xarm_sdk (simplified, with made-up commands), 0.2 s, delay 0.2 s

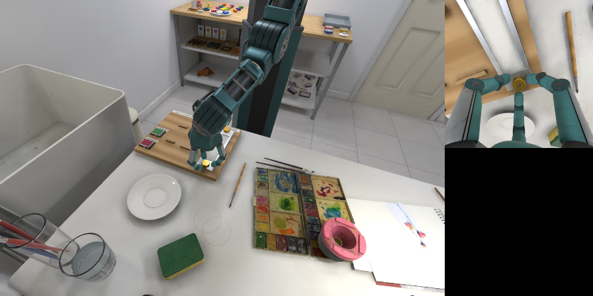R 367 -344 43, 0 1 -100, 99 11 0, 35, tips 0 -26 152, 22 13 152, -23 13 152. Base. Camera 780 -392 539, -67 16 -72, 18 98 5
arm.set_servo_cartesian([366.9, -344.1, 43.2, 180.0, -0.3, 96.1])
arm.set_gripper_position(199)
arm.move_thumb(0.0, -25.6, 152.2)
arm.move_index(21.8, 12.6, 152.3)
arm.move_middle(-22.5, 13.0, 152.0)
base.move(0.0, 0.0, 0.0)

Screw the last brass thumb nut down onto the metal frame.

arm.set_servo_cartesian([366.3, -343.3, 44.5, 179.8, 0.0, 148.8])
arm.set_gripper_position(198)
arm.move_thumb(0.0, -25.9, 152.7)
arm.move_index(21.4, 12.6, 152.3)
arm.move_middle(-21.7, 13.0, 151.9)
